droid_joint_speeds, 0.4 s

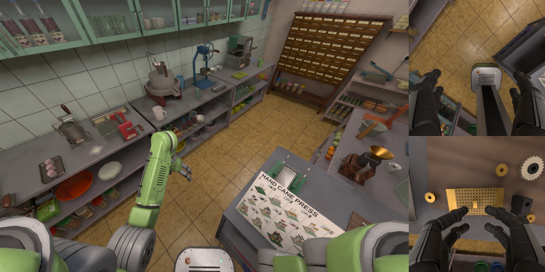R joints 102 -10 75 27 36 -111 61, -11 -632 87, 0 0 -100, -60 -80 0, 29, tips 18 -23 147, 18 22 146, -18 22 146, -18 -23 146. L joints -8 -36 94 55 119 149 -143, 434 148 214, 0 0 -100, 0 -100 0, 126, tips 18 74 147, 18 -74 147, -18 -74 147, -18 74 147. Torso joints 808. Base. Camera 112 -1 836, 69 1 -72, 1 -100 0

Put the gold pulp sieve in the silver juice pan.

[0.00, 0.02, -0.15, 0.01, -0.08, 0.17, -0.08, 0.76, 0.000, 0.000, 0.000, 0.000, 0.000, 0.000, 0.000, 0.000, 0.000, 0.000, 0.000, 0.000, 0.00, 0.00, 0.00, 0.00, 0.00, 0.00, 0.00, 0.00, 0.000, 0.000, 0.000, 0.000, 0.000, 0.000, 0.000, 0.000, 0.000, 0.000, 0.000, 0.000, 0.000, 0.000, 0.000, 0.000]
